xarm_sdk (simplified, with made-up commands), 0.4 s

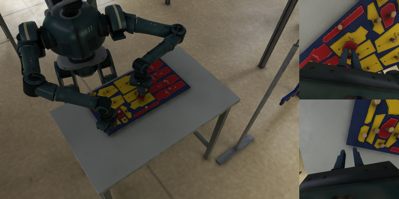R 508 27 864, 0 1 -100, -66 75 0, 24. L 346 247 873, 0 1 -100, -55 -84 -1, 12. Base. Camera 1199 -18 1998, -57 21 -80, 34 94 0
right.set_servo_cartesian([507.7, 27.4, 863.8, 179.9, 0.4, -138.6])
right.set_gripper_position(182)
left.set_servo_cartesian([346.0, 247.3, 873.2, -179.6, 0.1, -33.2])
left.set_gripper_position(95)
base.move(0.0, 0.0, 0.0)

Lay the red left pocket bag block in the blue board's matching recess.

right.set_servo_cartesian([531.9, -8.6, 865.8, 180.0, 0.3, -138.6])
left.set_servo_cartesian([312.5, 121.2, 872.2, -180.3, 0.2, 2.3])
left.set_gripper_position(0)
base.move(0.0, 0.1, 0.0)
